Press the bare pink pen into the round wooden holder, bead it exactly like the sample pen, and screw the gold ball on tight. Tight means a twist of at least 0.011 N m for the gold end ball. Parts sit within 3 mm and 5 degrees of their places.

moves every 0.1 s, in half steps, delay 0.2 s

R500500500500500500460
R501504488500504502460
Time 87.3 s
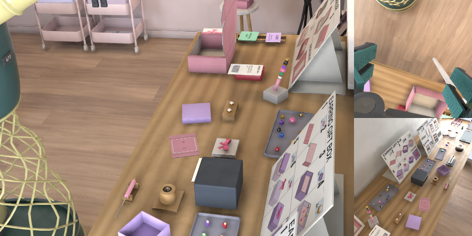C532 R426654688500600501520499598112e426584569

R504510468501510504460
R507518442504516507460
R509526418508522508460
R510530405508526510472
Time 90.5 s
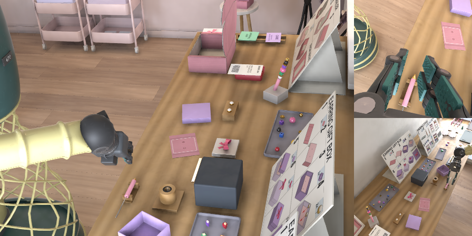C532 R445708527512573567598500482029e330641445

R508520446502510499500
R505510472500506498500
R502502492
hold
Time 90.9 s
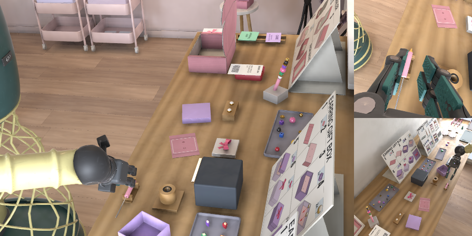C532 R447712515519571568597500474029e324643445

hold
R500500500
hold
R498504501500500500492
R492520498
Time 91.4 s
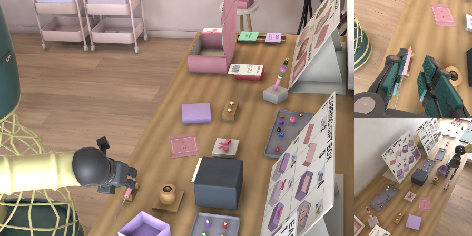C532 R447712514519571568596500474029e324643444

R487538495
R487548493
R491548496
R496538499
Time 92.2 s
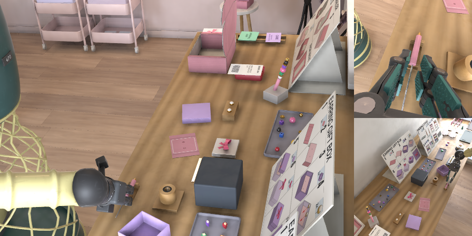C532 R444726513519571568596500474021e324646445

R500500502500502502480
hold
R500498502500500500500
hold
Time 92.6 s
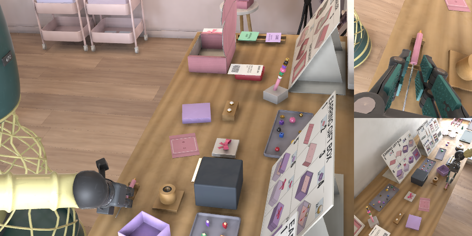C532 R444727513519571568596500473019e325646445

R500494500
R502474500
R502454500498498500500
R508444502487490503500e508490502
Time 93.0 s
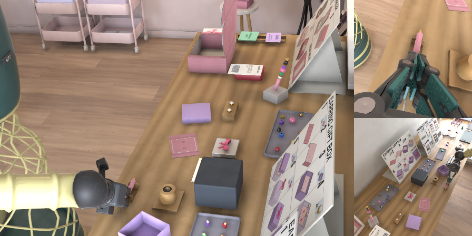C532 R444726513519571568596500473002e324646445

R514444503476484504500e531484502
R519446505470480505500
R521448505467480506500
R523454506467480506500
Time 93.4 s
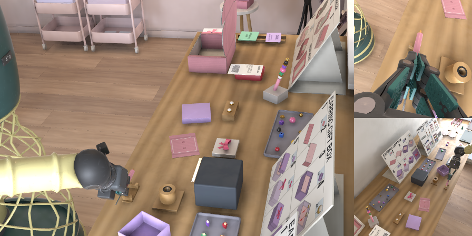C532 R446715513514577562598499479002e326643445

R526460505468478502500
R531464502467478500500
R531468500468480498500
R533472498468480498500
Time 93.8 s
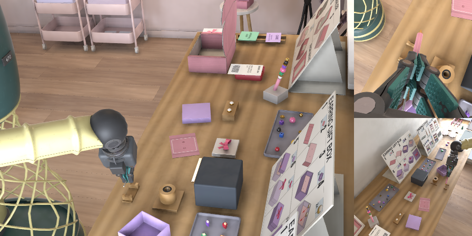C532 R451705513503590544600499495002e338637447

R535476499468478498500
R534478503468478498500
R532480504468480496500
R530482505467480494500
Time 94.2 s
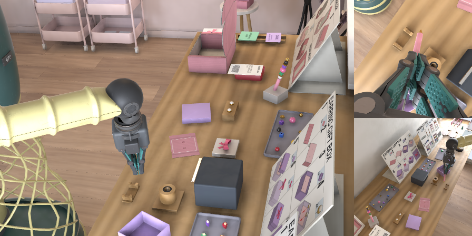C532 R458699513499598521599498511002e350630451

R528484505467480494500e541480519
R526484505469480490500
R522486504470480486500
R520486503470478486500
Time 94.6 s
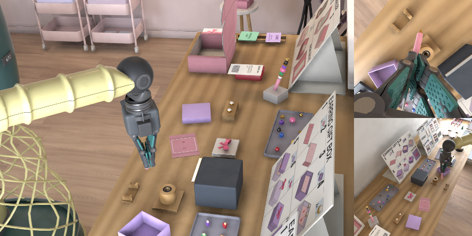C532 R464695513502600497596499527002e361624455

R519488505470478486500
R520492503470480486500
R520494503473480485500
R516496504473480485500
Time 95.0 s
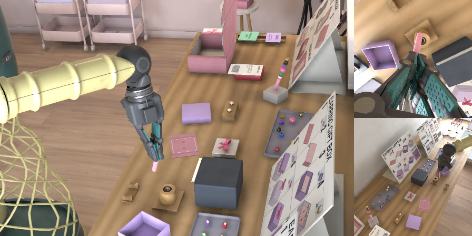C532 R470692514516595474590497544002e366619459

R511500507470480486500
R506506510471480484500
R498514514473480485500
R490524514477482484500e502516499
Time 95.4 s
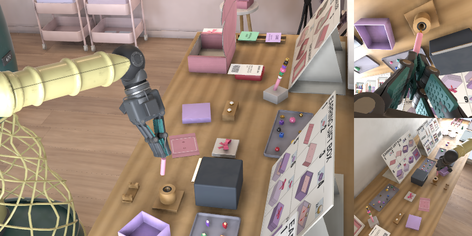C532 R473692514529587460583499556002e368617460

R488528515482484483500
R489528512486488488500
R494522509491492494500
R497522503
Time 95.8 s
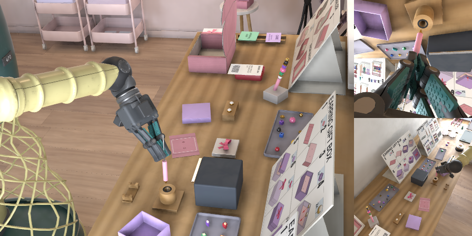C532 R471697517547573450573500568002e369620460

R500520502
hold
hold
hold
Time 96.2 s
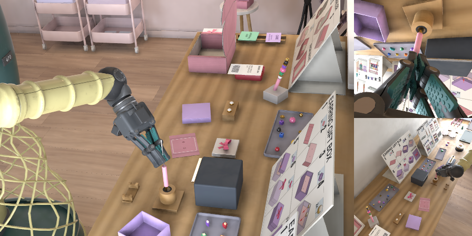C532 R471702518549571449572500570002e370622460

hold
R500500500
R500504500
R500506502
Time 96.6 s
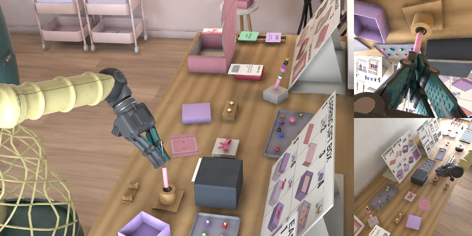C532 R471702518549571449572500570002e370622460

R500508502
R500510502
R500512500
R500512500
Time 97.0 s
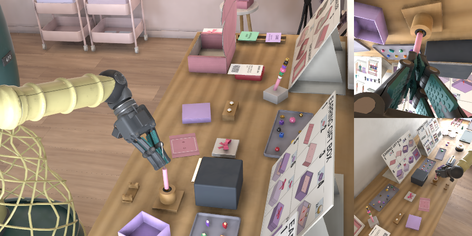C532 R471704518549571449572500570002e371622461

R500510502
R500510502
R500512500
R500512500
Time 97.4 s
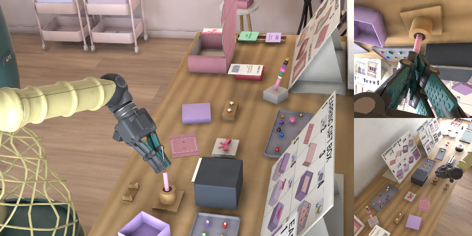C532 R471706518549571449572500570002e371623461

R500510502
R500508502e500512498
R500508502
R500508500
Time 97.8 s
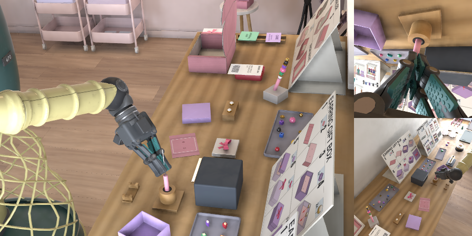C532 R471709518549571449572500570002e372624461

hold
hold
R500500500500500500500
hold
hold
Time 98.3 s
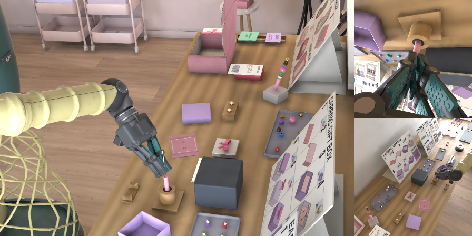C532 R471710518549571449572500570002e372626461

hold
hold
R500500502500500500518
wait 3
R500490500
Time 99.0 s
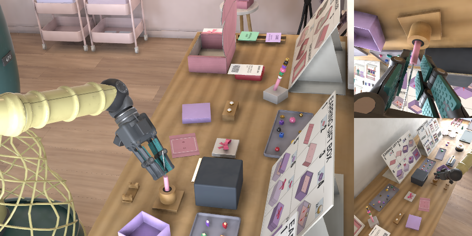C532 R471710518549571449572500570024e372626461

R500470500
R500446502
R500418502e481472495
R501404502500500500504
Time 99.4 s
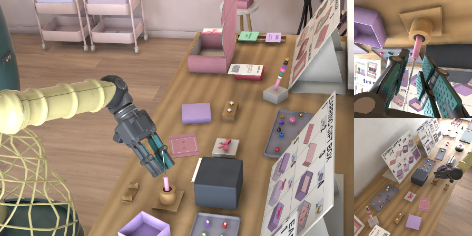C532 R471705518549571449572500570024e371624461

R507400504502502500500
R518418509505512503500
R533452515510528509497
R545484520514540512500e575486546
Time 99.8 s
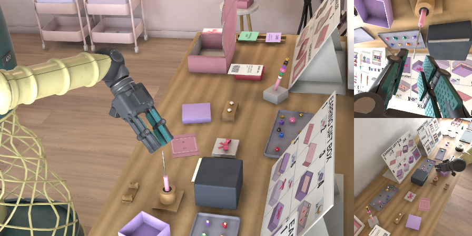C532 R472685518548572450573499569028e367616460

R546498522515546512500e578496549
R543506525518546509500e574502550
R543508532519546505500e567508546
R548512537520544503500
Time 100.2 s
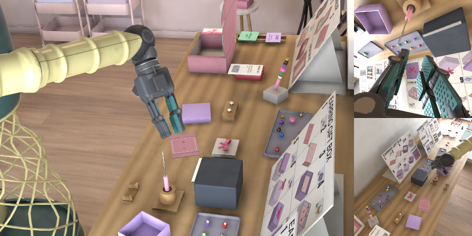C532 R481681522526581447590500543025e381612469

R552518540522544502500
R547522541523544500500
R542518538521544499500
R541518535520544501500
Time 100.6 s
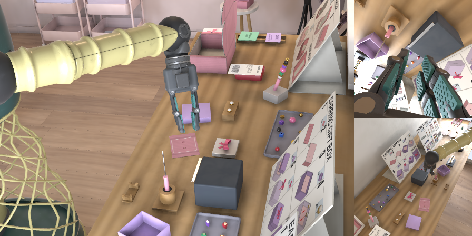C532 R493685532504590457600498505025e398616482

R541516535521544499500
R542520538520544495500e530534526
R544520538518544488500
R548520539516544486500
